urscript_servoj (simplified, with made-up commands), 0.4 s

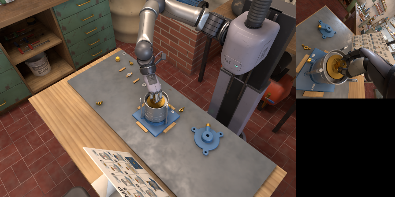R joints 122 60 58 108 -58 -51 -33, 473 -123 1021, 0 -3 -100, 38 92 -3, 17, tips 11 25 104, 20 55 106, 4 53 105, -8 34 51. Torso joints 786. Base. Camera 883 305 1755, -41 -47 -78, -73 68 -3
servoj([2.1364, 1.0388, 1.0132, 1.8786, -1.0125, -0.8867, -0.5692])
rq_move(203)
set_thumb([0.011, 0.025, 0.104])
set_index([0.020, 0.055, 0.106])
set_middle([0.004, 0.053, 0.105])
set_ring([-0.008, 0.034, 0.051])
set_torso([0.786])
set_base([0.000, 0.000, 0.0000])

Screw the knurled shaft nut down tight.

servoj([2.5833, 0.8407, 0.5459, 2.1712, -1.6658, -0.6426, 0.8937])
rq_move(251)
set_thumb([0.014, 0.040, 0.099])
set_index([0.018, 0.046, 0.103])
set_middle([0.005, 0.047, 0.103])
set_ring([-0.008, 0.034, 0.049])
set_torso([0.785])
set_base([0.000, 0.000, -0.0002])
